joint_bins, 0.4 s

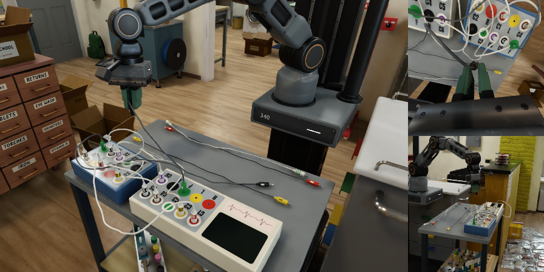R joints 27 43 66 6 68 -57, 587 -247 1067, 10 6 -99, 47 -88 0, 11. Torso joints 558. Base. Camera 1004 283 1372, -69 -50 -53, -59 81 1

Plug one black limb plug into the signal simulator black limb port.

129 129 171 181 56 113 19 128 128 128 128
